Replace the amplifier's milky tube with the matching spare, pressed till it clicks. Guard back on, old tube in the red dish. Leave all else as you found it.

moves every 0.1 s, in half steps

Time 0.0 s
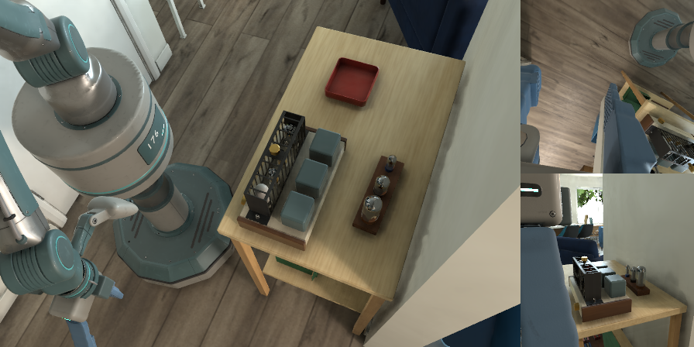C563 R404707292500600499522501597090e382582363

R500498502
R506496511498500500500
R518496524494502497460
R536494544491504494500
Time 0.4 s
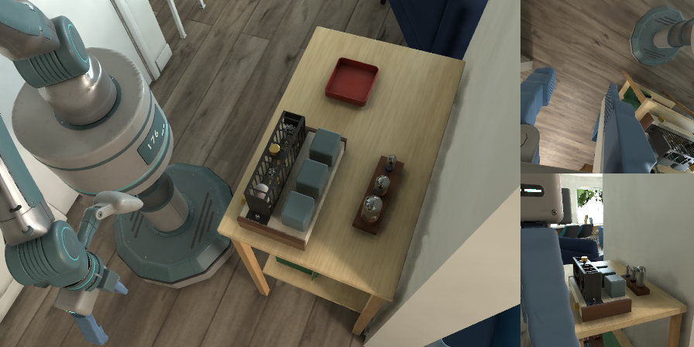C563 R406707294501600498523502597076e383581365

R553494563487506493500
R565494574483504491500
R570494579484504489500
R570494581484504487500
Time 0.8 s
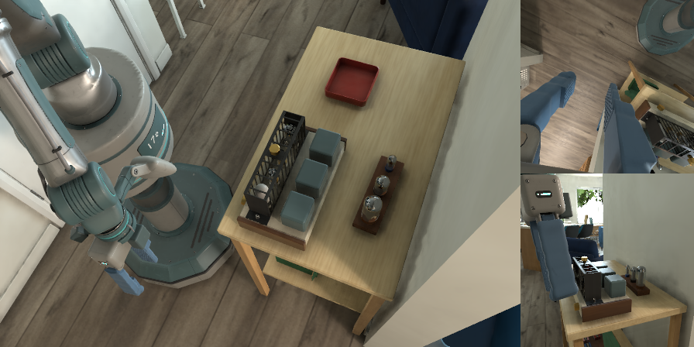C563 R422706311507599485528513595050e385575378

R571494583487502483500
R573494584487500481500
R574494582490500480500
R573494584492498478500
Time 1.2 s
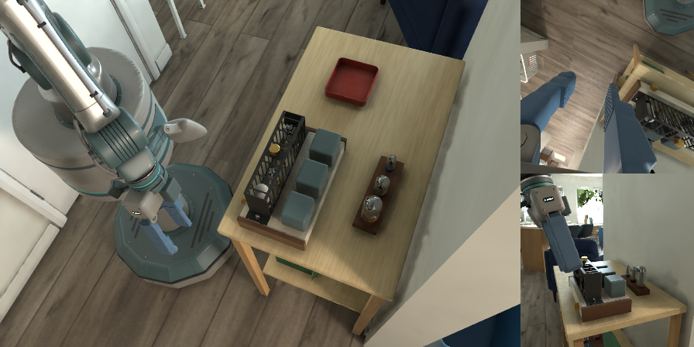C563 R438705329520595475531518593050e386571390

R575494584492498478500
R575492584494498476500
R577492586497496475500
R576494588499496475500
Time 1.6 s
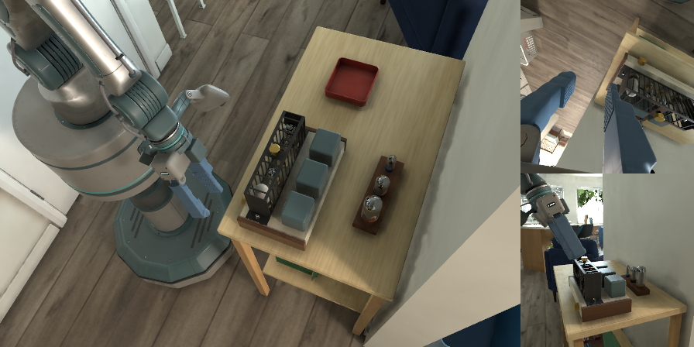C563 R452704344534590472532517593050e387570398

R580494591501496476500
R584490594503496474500
R583490596505496473500
R578492591505494473500
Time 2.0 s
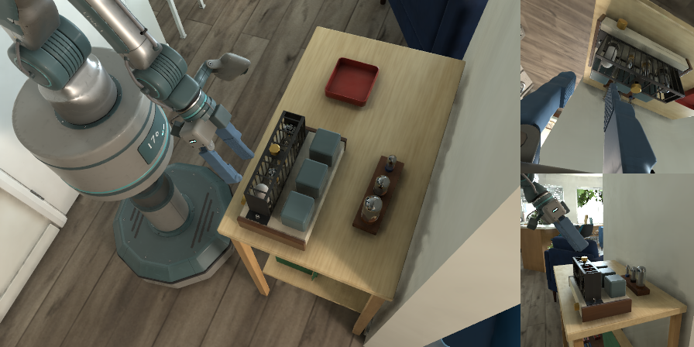C563 R471703364552581474532509594050e391570402

R571494583507494475500
R558494568508496479500
R540494547507496485500
R521496527504498491500
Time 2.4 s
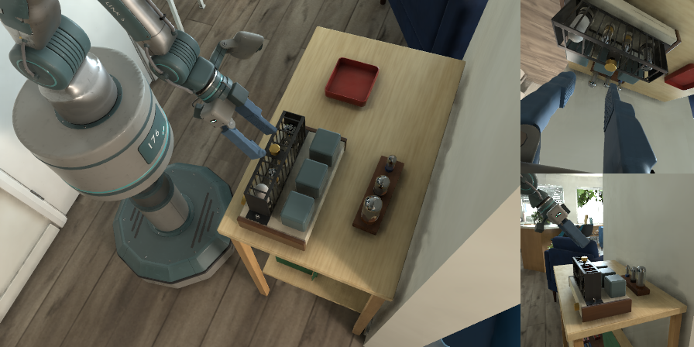C563 R482702377563575479531501595050e396571405

R510496512503498494500
R503498505
hold
hold
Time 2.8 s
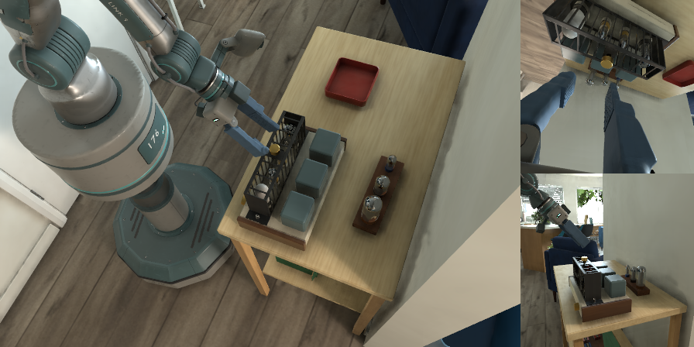C563 R483702378564574480530500595050e397571405

hold
hold
hold
R496496501
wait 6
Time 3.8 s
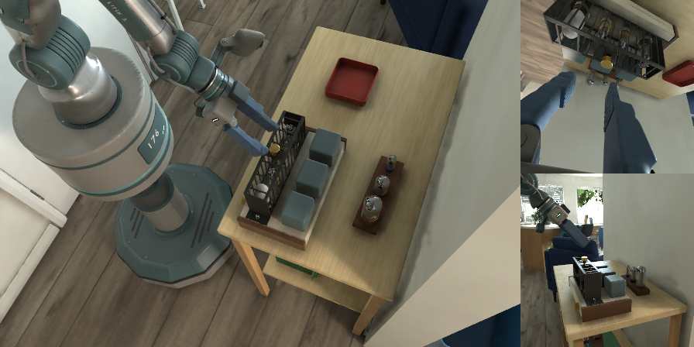C563 R482702378564574480530500595050e397571405

R502510502500500500490
R506524501
R510542500
R510550500500498500500
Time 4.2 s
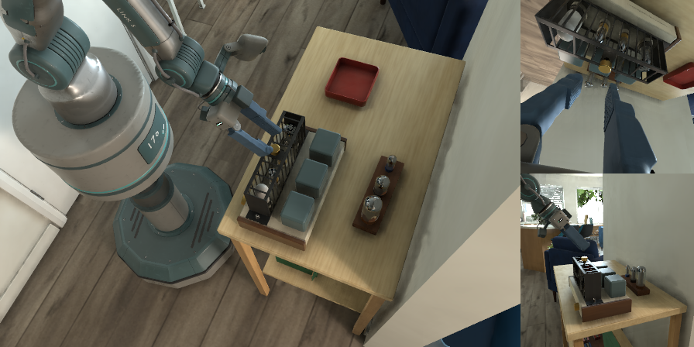C563 R484708378564575480530500595040e404574403

R508548500
R507540497
R503528494
R501518496500502500500
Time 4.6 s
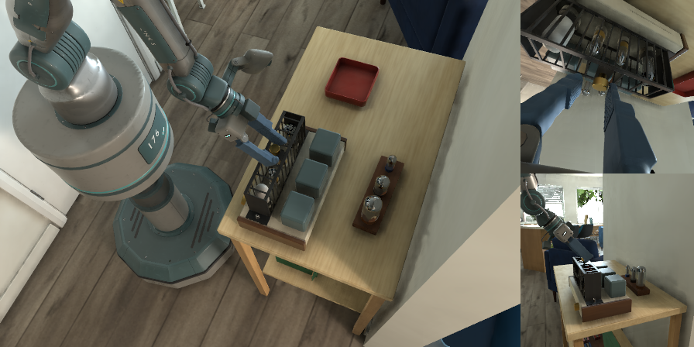C563 R486717377564575480529500596040e414579399

R498508498
hold
hold
R498496502498500500460
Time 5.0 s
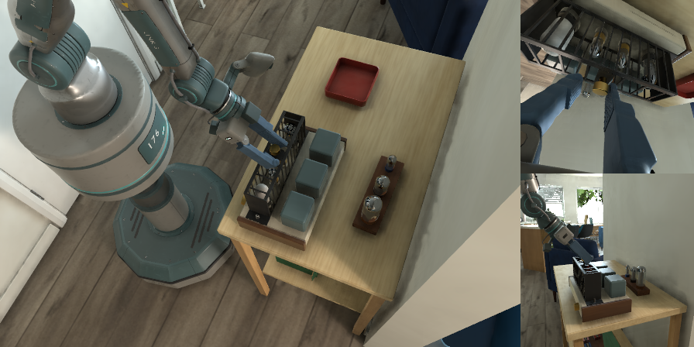C563 R486718377563575480530500595040e416580399

hold
hold
hold
hold
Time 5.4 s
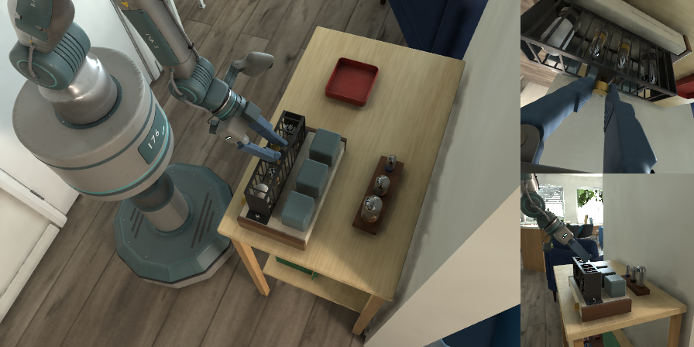C563 R486718377563574479530501595023e416580399

hold
R500496500
R500484500
R498468502
R496446501
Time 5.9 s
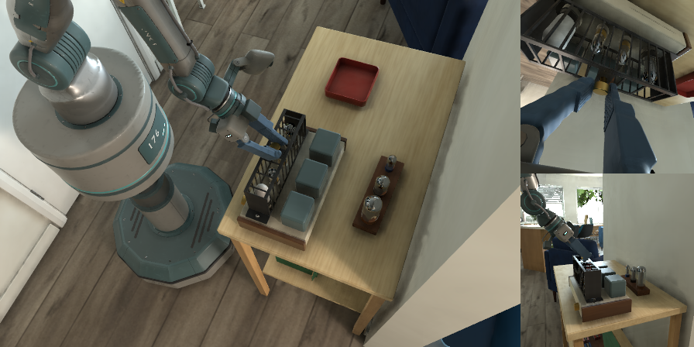C563 R486717377563575480530501595023e413578400

R498430502500500498500
R500418500
R500418500
R498434500
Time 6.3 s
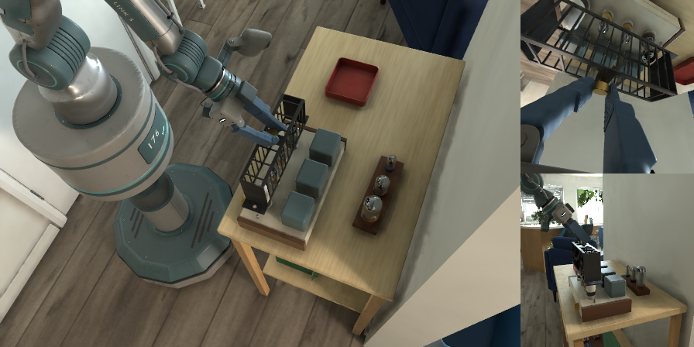C563 R486702377564574480530500595022e396571405

R498456500
R500478500
hold
hold
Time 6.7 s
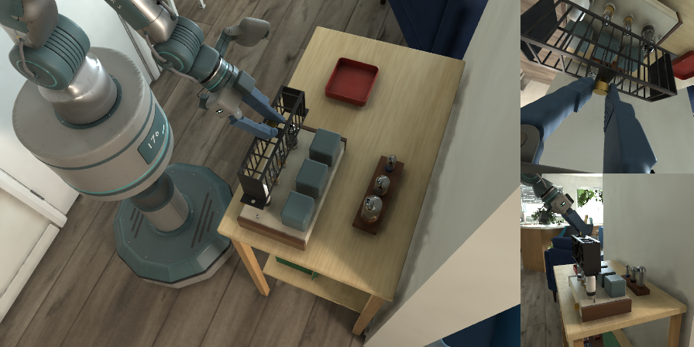C563 R486694377564574480530500595022e391570407

R498496502
hold
R500494502
R513492509500496500500
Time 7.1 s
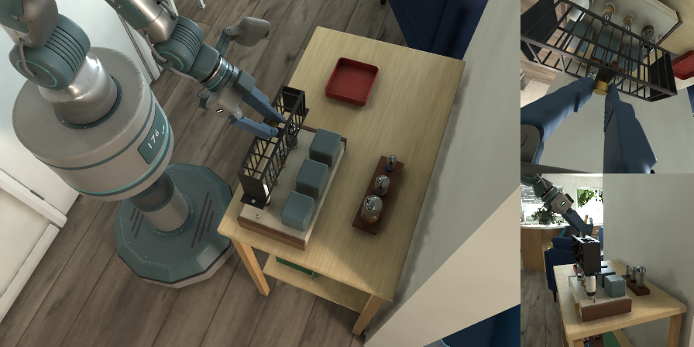C563 R486694377564574480530500595022e391569407

R531488520500494500500
R552484535500490500500
R571480544500486500500
R584478551500484500500
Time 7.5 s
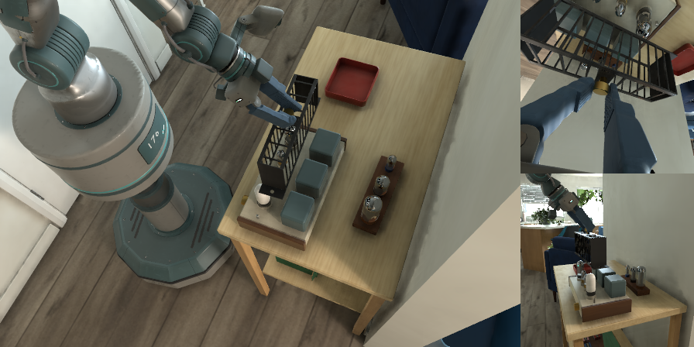C563 R497691383565575484523500597022e395571408

R587478556500486500500
R588480558500486498500
R590482559500486498500
R590486559500486498500
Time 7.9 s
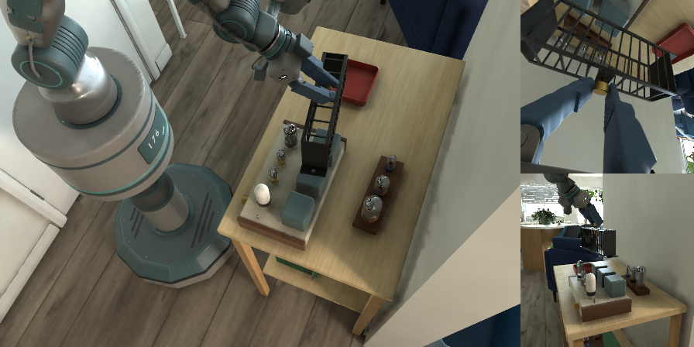C563 R517688395566575491513500599022e406574409

R590488560500488498500
R590492560500490498500
R588498558500492498500
R587510556
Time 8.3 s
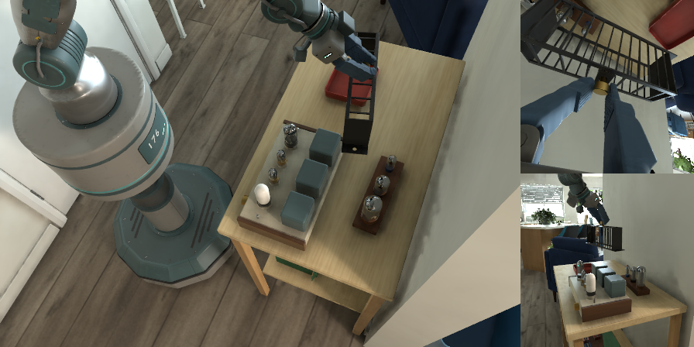C563 R537687407566575497505500600022e419581412

R585522553498500498500
R582536551498502498500
R578548548500504498500
R571558542500508498500
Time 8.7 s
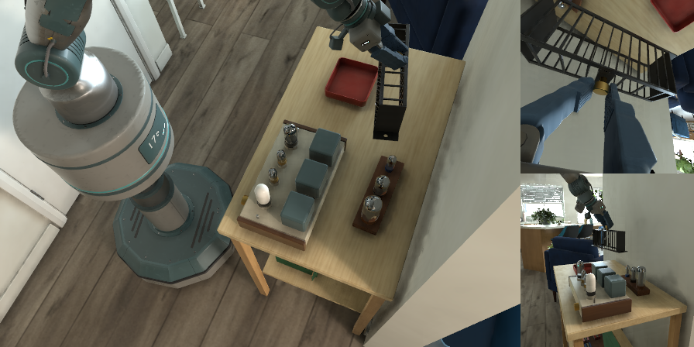C563 R556695418566575495507500600022e434592417

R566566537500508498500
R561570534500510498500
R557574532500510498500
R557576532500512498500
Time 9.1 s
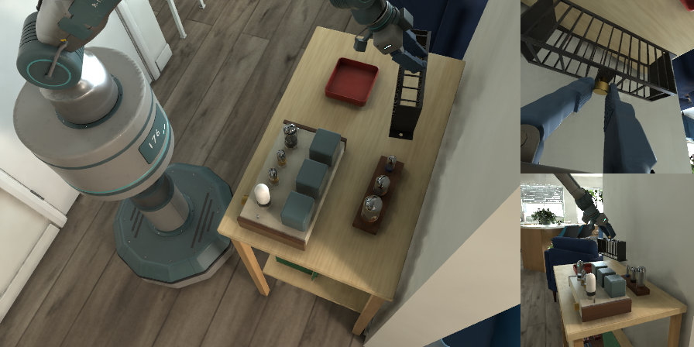C563 R570711426566575490514501599022e449609424

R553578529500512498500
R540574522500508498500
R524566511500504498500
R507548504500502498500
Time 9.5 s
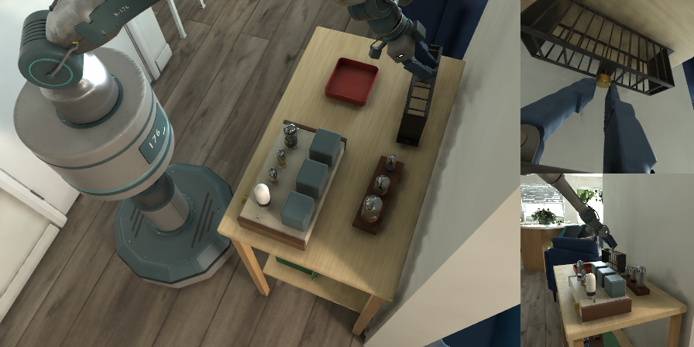C563 R580726431565575486521500598019e458627428

R498534500500502498540
R496514497
R496512497
hold
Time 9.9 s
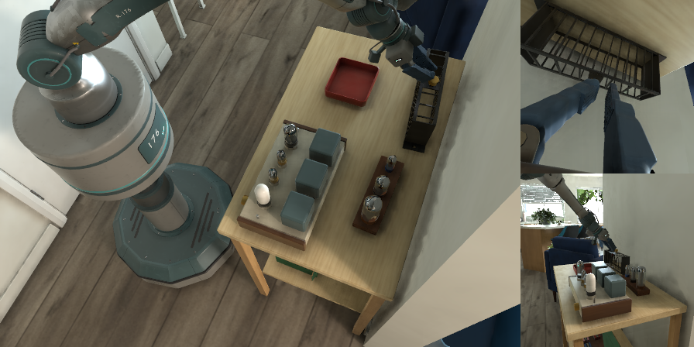C563 R580731432565574485522500598031e460630429

hold
hold
hold
R496496499
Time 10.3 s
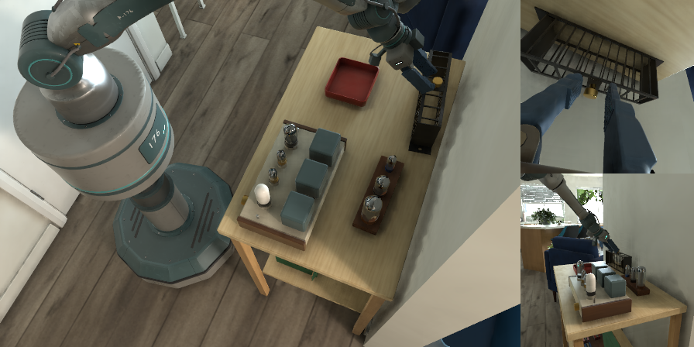C563 R580732431565574485522500598040e460630429

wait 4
R494496497
hold
hold
R496496499
hold
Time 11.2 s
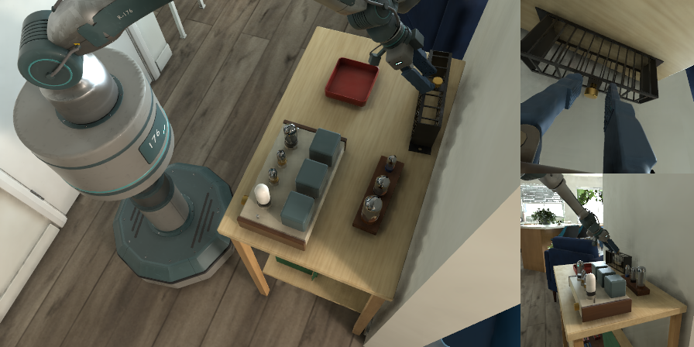C563 R580732431565574485522500598040e460630429

R494494501
R489482506500498500500
R479466512500496500500
R466442508500494500500
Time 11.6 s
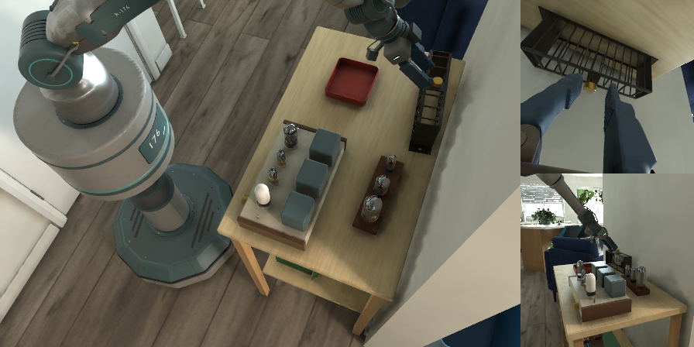C563 R578727433566574487520500598040e458626429

R456424497500492500500
R459420482500484500500
R467430469502476500500
R469446461502478500500
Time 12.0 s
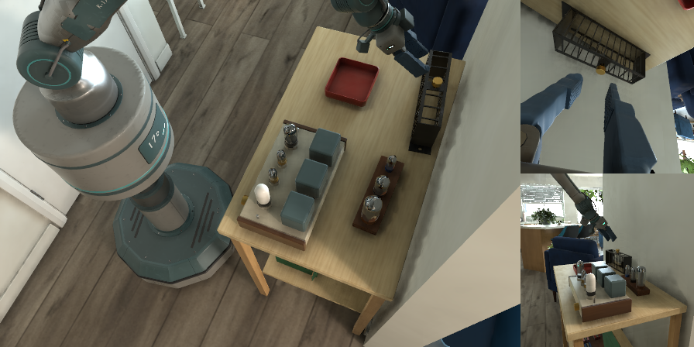C563 R570712429567574496506500600040e450610424

R463462460500482500500
R460476466500486502500
R459484468500492502500
R451486460
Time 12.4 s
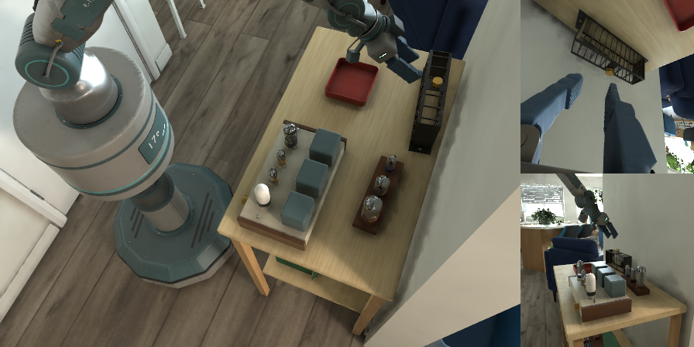C563 R562707422567574501498500600040e444602418

R439486449500504500500
R425486436500508500500
R416490430500510500500
R415494426500512500500
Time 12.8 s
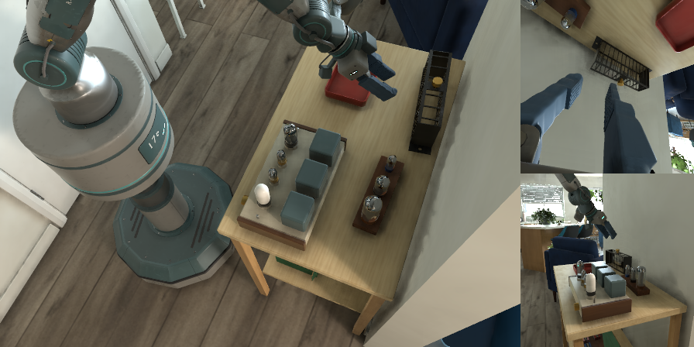C563 R546705408567574498503500600040e434592413

R415498426500512502500
R412500428500514502500
R410502427500514502500
R410506429500514502500
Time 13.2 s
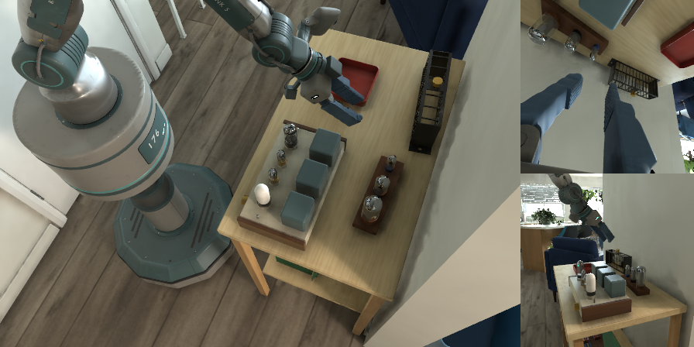C563 R529705395567574492512500599040e425585407

R410510431500516500500
R409514433498516500500
R409518433498516502500
R409520435500516502500
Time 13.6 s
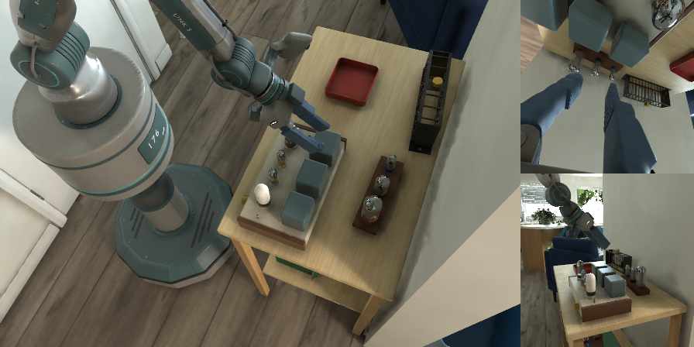C563 R510709380565574485523500597040e417581402

R408522439500518500500
R408524441500518500500
R408528441500518502500
R413530446500520502500
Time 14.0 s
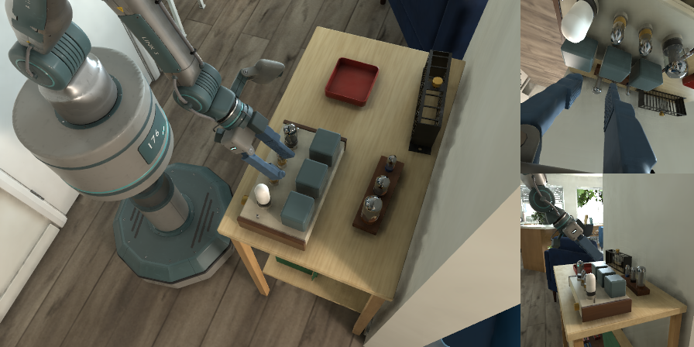C563 R487715366563574476537499593040e413580396

R420528452498518502500
R439522466498514500500
R461514478500510500500
R482506490
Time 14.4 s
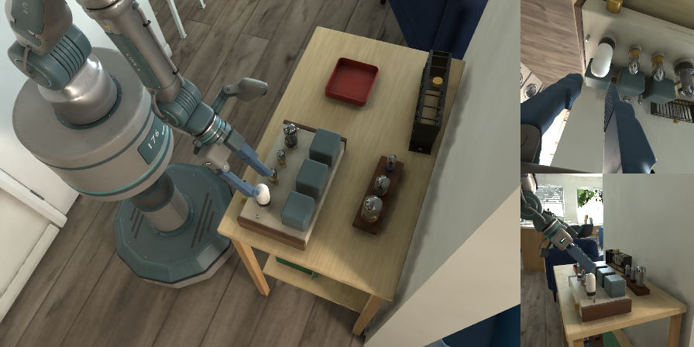C563 R476720359560574470545499589040e413581391

R491502496
hold
hold
hold
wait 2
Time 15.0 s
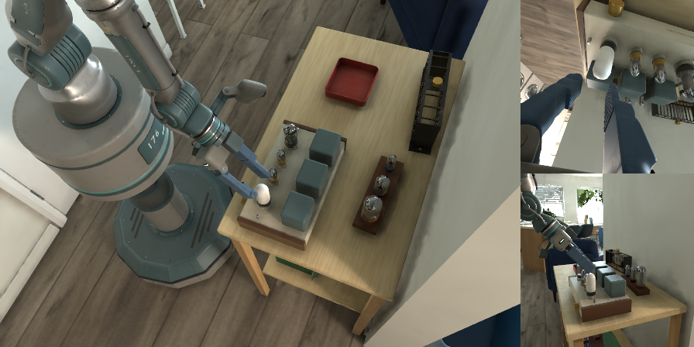C563 R476720358560574470545500589040e413581390

R501498504
hold
hold
R498498502
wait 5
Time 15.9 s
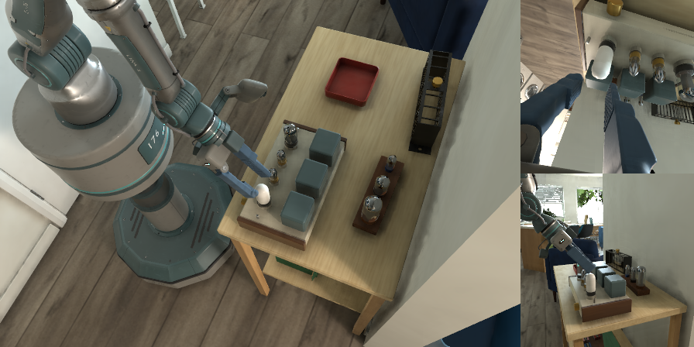C563 R476720359560574470545500589040e413581390

R500510500
R500526500
R502542498
R503550496
